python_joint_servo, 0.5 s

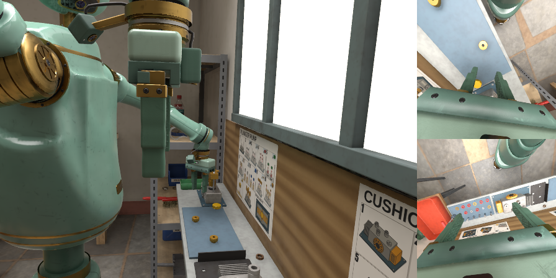R joints 17 136 -17 130 150 -76 40, 276 -401 414, 0 0 -100, 0 100 0, 110. L joints 64 63 -88 109 94 -86 122, 382 322 118, -1 1 -100, -74 67 1, 39. Torso joints 436. Base. Camera 299 -715 480, 11 98 -16, 99 -10 3
right.servo_j([0.298, 2.382, -0.298, 2.270, 2.614, -1.333, 0.690])
right.gripper.move(0.110)
left.servo_j([1.116, 1.102, -1.542, 1.901, 1.640, -1.496, 2.129])
left.gripper.move(0.039)
torso.move(0.436)
base.move(0.000, 0.000, 0.000)

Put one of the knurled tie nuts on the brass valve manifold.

left.servo_j([0.979, 0.943, -1.584, 1.808, 1.436, -1.374, 2.391])
